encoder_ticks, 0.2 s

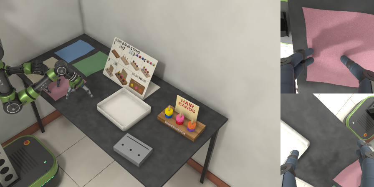R joints 21 -6 127 -15 -83 -159, 420 -382 943, 0 0 -100, -71 71 0, 126, tips 0 -75 146, 12 75 147, -12 74 147. L joints -45 0 97 -28 -69 -132, 421 -50 803, -2 0 -100, 100 0 -2, 60, tips 0 39 145, 12 -39 147, -12 -38 146. Torso joints 658. Base. Camera -278 -1570 2214, 53 50 -69, 69 -73 0
2286,1975,3497,1873,1099,233,126,0,-75,146,12,75,147,-12,74,147,1540,2050,3147,1729,1261,550,60,0,39,145,12,-39,147,-12,-38,146,658,0,0,2048

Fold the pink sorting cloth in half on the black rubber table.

2286,1975,3497,1873,1099,233,126,0,-75,146,12,74,147,-12,74,147,1542,2052,3137,1728,1269,552,66,0,42,145,12,-41,147,-12,-41,146,658,0,0,2048
